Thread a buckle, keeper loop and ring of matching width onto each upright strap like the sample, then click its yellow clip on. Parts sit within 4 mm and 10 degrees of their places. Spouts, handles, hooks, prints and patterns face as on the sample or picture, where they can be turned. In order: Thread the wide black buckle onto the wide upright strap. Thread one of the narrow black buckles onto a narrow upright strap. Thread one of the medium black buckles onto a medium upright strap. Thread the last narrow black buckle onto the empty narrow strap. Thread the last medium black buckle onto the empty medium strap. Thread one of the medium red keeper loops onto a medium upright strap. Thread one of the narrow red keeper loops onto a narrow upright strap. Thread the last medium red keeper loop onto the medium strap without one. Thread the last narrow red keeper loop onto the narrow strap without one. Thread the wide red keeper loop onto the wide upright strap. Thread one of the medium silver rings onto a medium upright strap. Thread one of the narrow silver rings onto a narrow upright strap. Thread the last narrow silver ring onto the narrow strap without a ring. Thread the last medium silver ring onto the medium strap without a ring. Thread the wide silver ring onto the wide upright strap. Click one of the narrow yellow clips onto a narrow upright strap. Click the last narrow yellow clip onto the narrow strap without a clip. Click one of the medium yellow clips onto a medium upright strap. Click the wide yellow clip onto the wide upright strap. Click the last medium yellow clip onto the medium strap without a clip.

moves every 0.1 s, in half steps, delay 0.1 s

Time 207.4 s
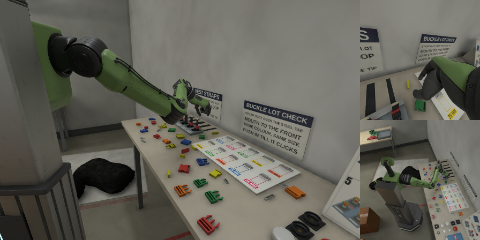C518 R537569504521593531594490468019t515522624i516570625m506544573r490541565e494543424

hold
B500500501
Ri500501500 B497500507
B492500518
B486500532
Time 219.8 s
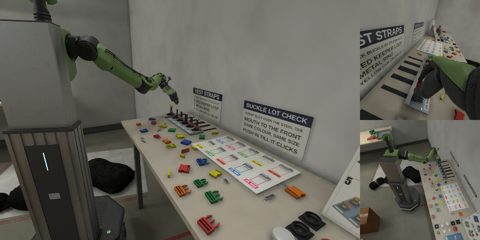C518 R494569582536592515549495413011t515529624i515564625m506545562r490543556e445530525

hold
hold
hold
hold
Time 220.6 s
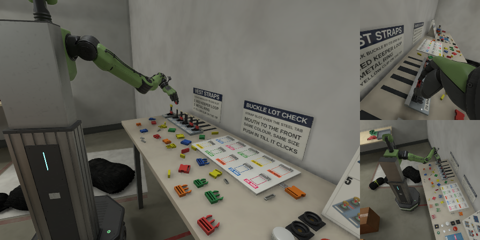C518 R494569581536592515549495413011t515529624i515564625m506545562r490543556e445530525

hold
R503510496 B500500500
R507522492501500497500
R506526490501502497500
R504524494501502497500
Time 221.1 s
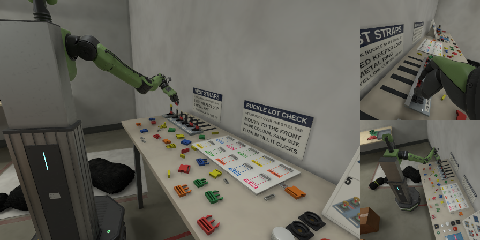C518 R495571580537592515549495413011t515529624i515564625m506545562r490543556e445531524

R503516496
hold
hold
hold
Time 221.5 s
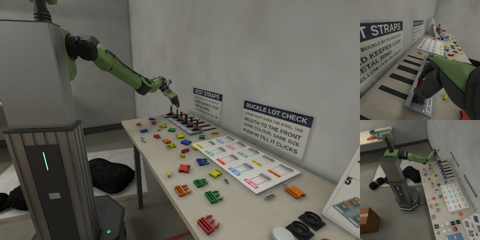C518 R496575579538591515548495412011t515529624i515564625m506545562r490543556e445532524

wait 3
R498498501502500499500
hold
hold
R501504502499500503500
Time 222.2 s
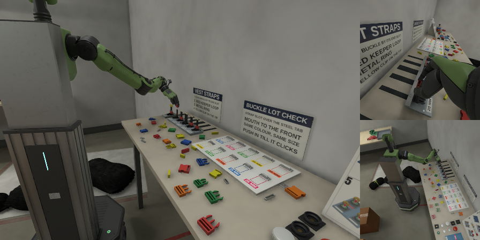C518 R495574579538591516548495412011t515529624i515564625m506545562r490543556e445532523

R500508504
R499512503499500503500
R500514500499502503500
R500518500501500502500
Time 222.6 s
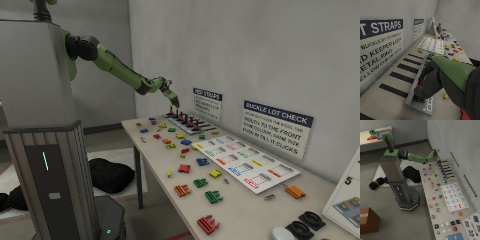C518 R496576580536592515548496412011t515529624i515564625m506545562r490543556e444532524

R498524501503500501500
R498534501503500501500
R500544500502500504500
R500548500502500504500
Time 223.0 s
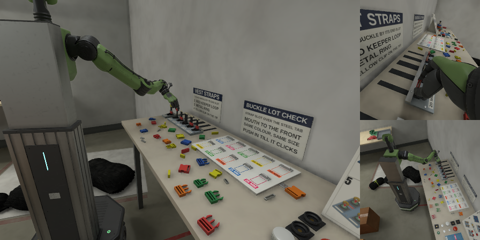C518 R496583580535592517548498412010t515529624i515564625m506545562r490543556e443534525

R500546500504500503500
R500538500504500503500
R500526500
R498512501501500502500
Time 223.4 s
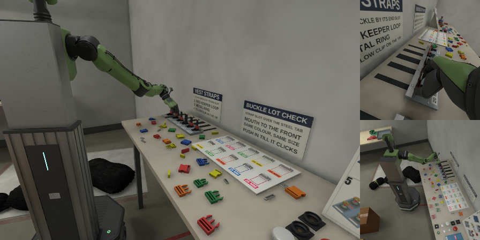C518 R496592580532593519548501412010t515529624i515564625m506545562r490543556e440535526

hold
hold
R500498500t501513497i502488497
Rt500504499i500496499
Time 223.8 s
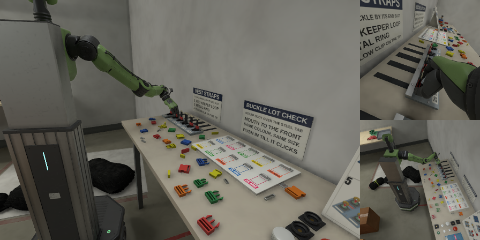C518 R496593580532593519548502412010t515529624i515564625m506545562r490543556e440536526

R500498500t500499500i500501500
R500496500t500498500i500502500
R500488500499500498500t500497500i500503500
R498476501t500496500i500504500
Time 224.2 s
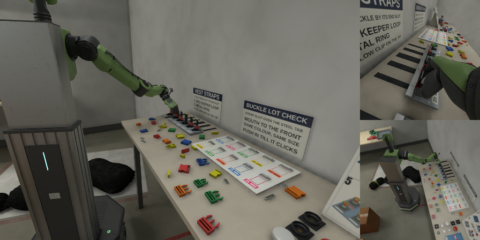C518 R496592580532593519548501412014t515527624i515567626m506545562r490543556e440535526

R498456501496500497500t500495500i500505500m500499505r500499504
R500440500495500496500m500498507r500499505
R500432500495500496500m500499508r500500506
R496436502495498498500m500500506r500499506
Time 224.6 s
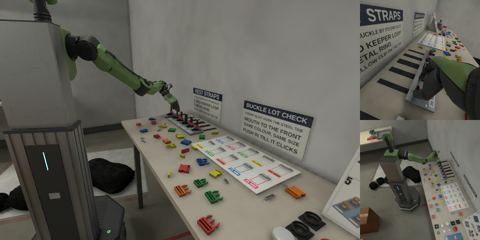C518 R495582580535592517548498412020t515523624i515572626m506543568r490541560e442534525

R495450503495496498500m500500502
R493468504497494499500m500500502r500499503
R495484503m500500502
R497494499498498501500r500500501
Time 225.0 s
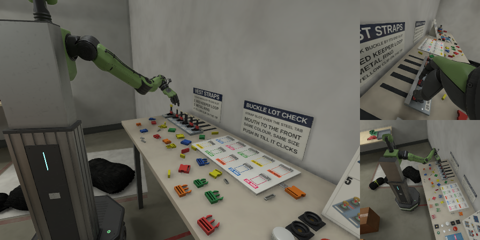C518 R494572581535592515551495414021t515522624i515572626m506543572r490541565e445532525

Rm500500502
R500500500
hold
Rt500496501i501505501m499500505
Rt500486502i502513502m499505522
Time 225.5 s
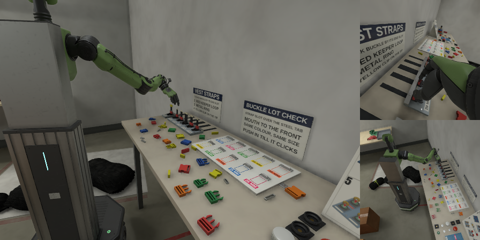C518 R494572581535593515551494414021t515522624i515572626m507543574r490541566e445531525

Rt500477501i505525500m498527543
Rt501474499i505527498m499552545
Rt500478497i506519497m498552529
Ri505510498m502539509
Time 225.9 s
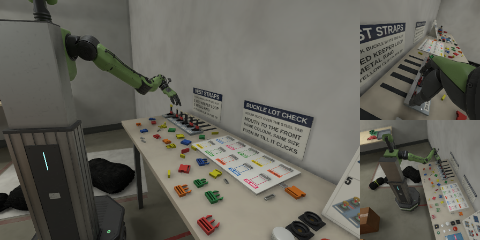C518 R494572581535593515551494414076t515497625i520600626m504577622r490541566e445531525

Ri503503499m502519500
hold
hold
hold
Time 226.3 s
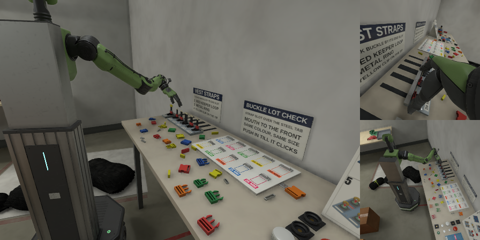C518 R494572581535593515551495414096t515488623i524604625m506606625r490541566e445531525

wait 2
R489490505498492501500t500504501i500498500m500498500
R478482509496480500500t500514501i500490500m500490500
R460482514492466502500t500516501i500489500m500488500
R443490516488454504500t500513500m500488500
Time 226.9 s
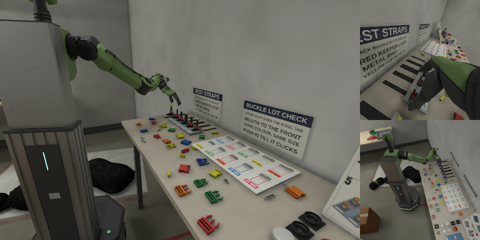C518 R491570582533593516560493420087t515497625i523597626m506600625r490541566e445532523

R433496514487450505500t500511500i500491499m500488500
R433498509487452505500t500514500i500488500m500488500
R446500505490462503500t500515500i500487500m500488500
R462502501493474504500t500512500i500488500m500488500
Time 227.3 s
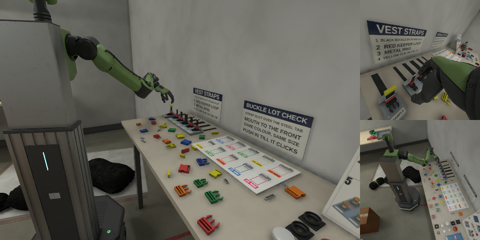C518 R476569584524596517584489448057t515513624i523584625m506585625r490541566e445536517

R480502501496488502500t500509500i500488500m500488500
Rt500508500i500488500m500488500
Rt500500499i500499500m500499500
Rt501507498i500497499m500497499r500500499
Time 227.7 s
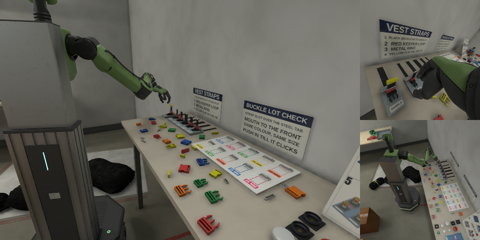C518 R473569584522596517589488455030t515525624i523569625m506571625r490541566e445537514

Rt500499500i500499500m500499500r500499500
Rt501506499i500495499m500495499r500500499
Rt501510498i500493499m500493498r500500497
Rt500501501i500498501m500497501r500500501
Rt500501500i500500501m500499500r500500501 B494500495
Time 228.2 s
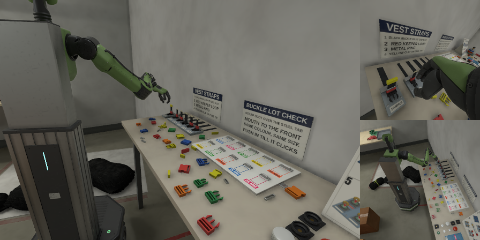C518 R473569585521596517589488455022t516530623i523566624m506567624r490540565e445537515

Rt499494502i500502501m500501502r500500502 B484500485
Rm500501500r500500501 B472501473
R503496492 B460501462
R503496492t500499500 B450502455
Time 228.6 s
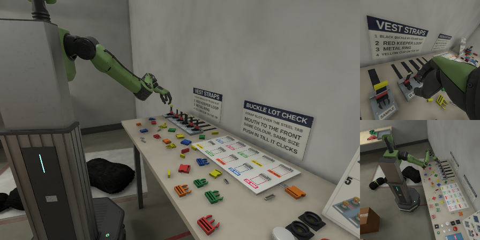C518 R478569574522596516587488451023t515528624i523566625m506566625r490540566e448537504

B444503448
B440503444
B437503444
B437503444
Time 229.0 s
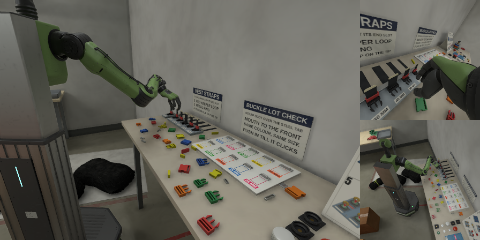C518 R496569528524596512578488439025t515527624i523566625m506567625r490540566e455537464

R499498498 B440503446
B446503451
B454502458
B463502468
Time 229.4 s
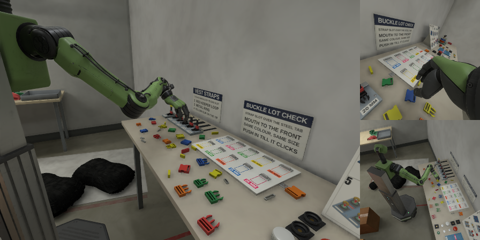C518 R507569475526596509567488427025t515527624i523566625m506567625r490540566e456537420

B474501478
B486501489
R498502505
R499502507
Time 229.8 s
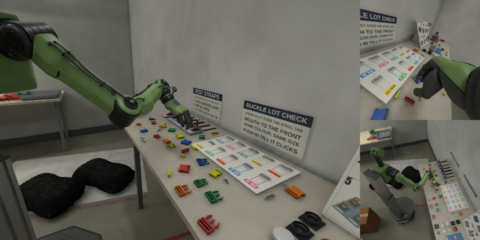C518 R508569451527596507561488422025t515527624i523566625m506567625r490540566e454537400

hold
hold
hold
hold
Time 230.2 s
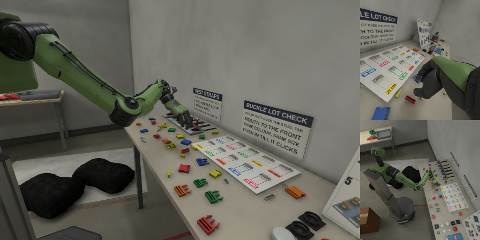C518 R508569453527596507561488422025t515527624i523566625m506567625r490540566e454537401

hold
hold
R499512498499502503500
R501526497499504507500
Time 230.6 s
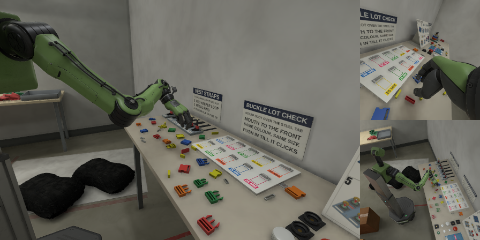C518 R508569452527596507561488422025t515527624i523566625m506567625r490540566e454537401

R503534496496508513500
R503536496491512518500
R504540495489514523500
R504544494489514526500
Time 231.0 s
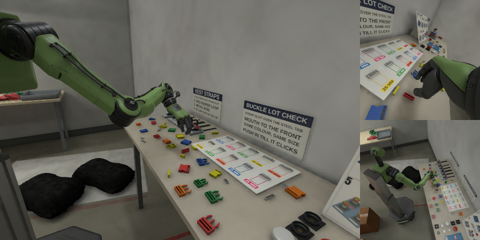C518 R508576451518598501557491419025t515527624i523566625m506567625r490540566e452539405

R502554495493508522500
R502562495497504513500
R500554496501502506500
R500536500503500501500
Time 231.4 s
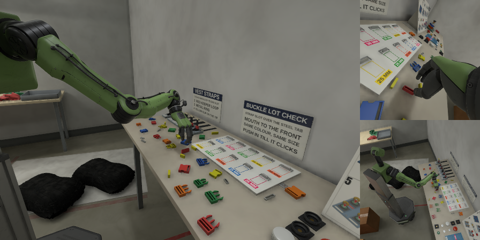C518 R509588450502600495553495415025t515527624i523566625m506567625r490540566e450539414

R498518501
hold
hold
hold
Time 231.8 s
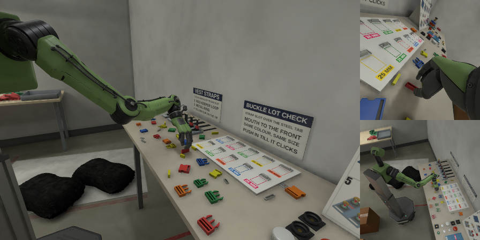C518 R508593450501600496553496415025t515527624i523566625m506567625r490540566e449540414

hold
R501508502
R502518504503498501500
R502522504
R501522502503500501500
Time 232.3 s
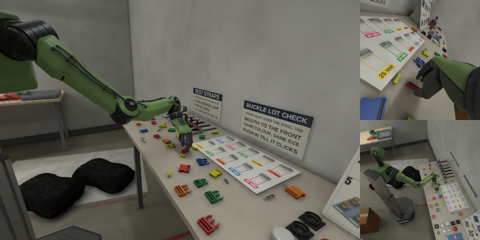C518 R509595450501600497553497415025t515527624i523566625m506567625r490540566e449540415

R500520500
R500516500
hold
R498502501500498500500
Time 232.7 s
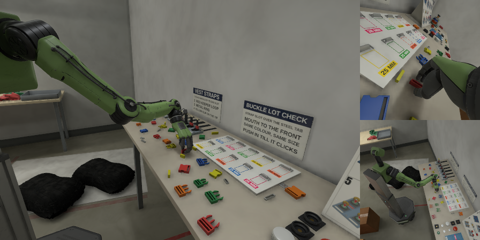C518 R509599450500600498553499415025t515527624i523566625m506567625r490540566e448541415

hold
hold
R500500500t500504500i500495500m500497500
Rt500505500m500496500
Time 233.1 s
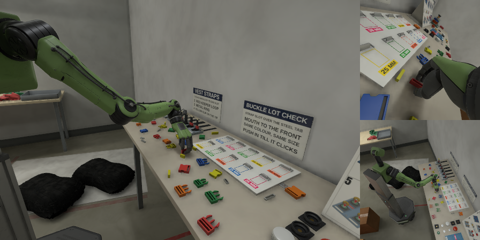C518 R509600450500600499554499416024t515527624i523566625m506567625r490540566e448541415

Ri500495500m500496500
Rt500504500i500494500m500496500
Rt500504500i500495500m500496500
Rt500504500i500494500m500496500
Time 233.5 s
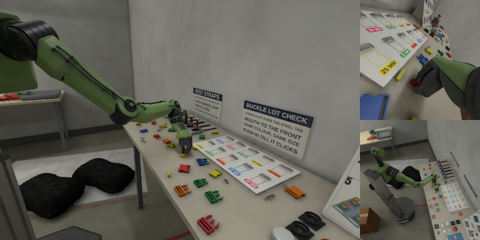C518 R509600450500600499554499416013t515532624i524559626m506562625r490540566e448541415

Rt500504500i500494500m500496500
Rt500504500i500494500m500496500
Rt500499500i500499499m500495500
Rt500503499i499496499m500499500
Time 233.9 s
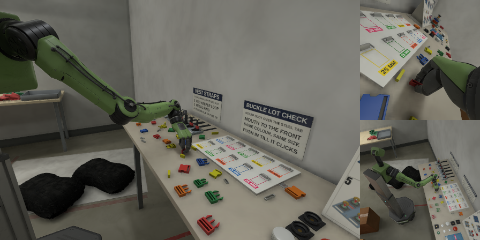C518 R509600450500600498554499416007t515534625i524555627m506558625r490540566e448541415

Rt501510497i499494498m500498498r500500498
Rt502516495i498492497m500497497r500500497
Rt502517494i498492496m500495497
Rt502516495i498491497r500500497
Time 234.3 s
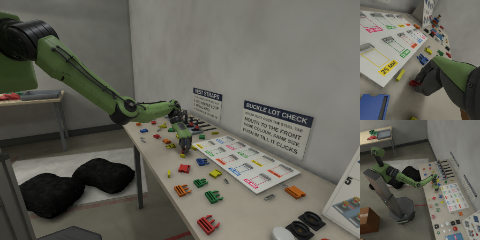C518 R509600450500600499554499416005t515535624i524554626m506557625r490540564e448541415

Rt502515495i498491497m499494498r500500497
hold
Rr500500497
R500498500
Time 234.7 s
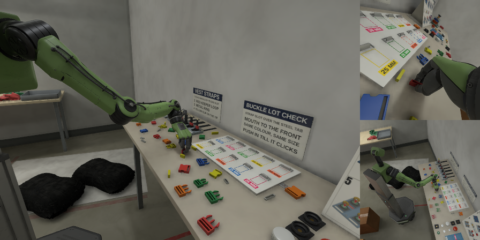C518 R509600450500600499554499416005t515536624i524554626m506557625r490540561e448541415

R500484500499500498500r500501497
R501464502497500499500
R501440506496498500500
R502418513496492497500m500494497r500501498
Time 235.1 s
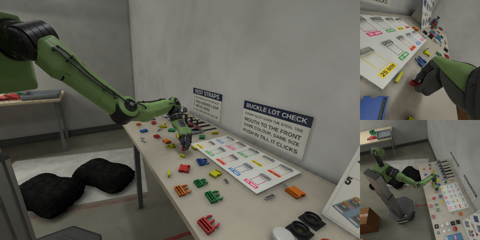C518 R509594451501600497554497416005t515536624i524554626m506557625r490541558e449541415

R505412522502478490500
R509416536508462485500
R520428553509450487500t503515495r500501499
R529444570507440492500
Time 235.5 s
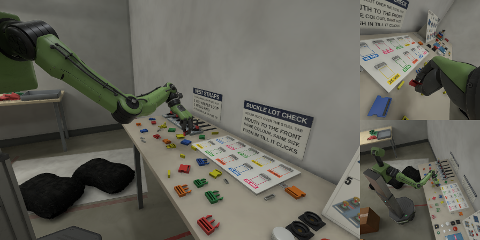C518 R511576457509600501571494429005t515536624i524554626m506557625r490542556e452538410

R535466586503436501500
R535482590496436506500
R531494592492436506500
R528500589491436505500
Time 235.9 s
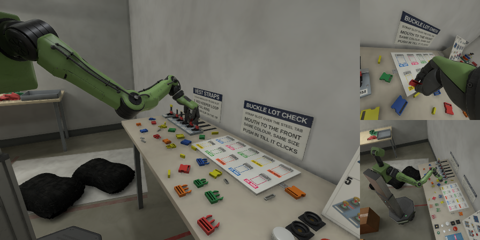C518 R518569475506600504595495470005t515536624i524554626m506557625r490543555e454535415

R521500581491442500500
R516502571492450497500
R511502553494462496500
R507502535496476497500
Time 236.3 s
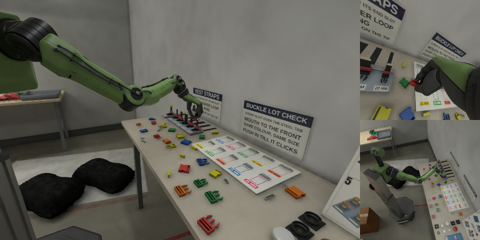C518 R522569492505600499599495511005t515536624i524554626m506557625r490543555e452531428

R500502518499488498500
R499502507
hold
hold
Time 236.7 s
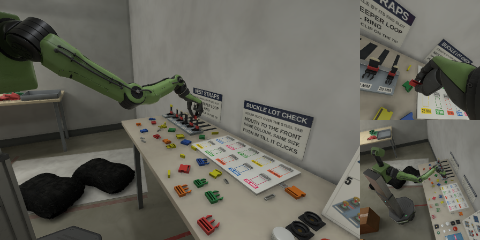C518 R523569495507600499598494519005t515536624i524554626m506557625r490543555e452530431

hold
hold
R499500498
hold
R499500498
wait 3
Ri497490496 B504500503
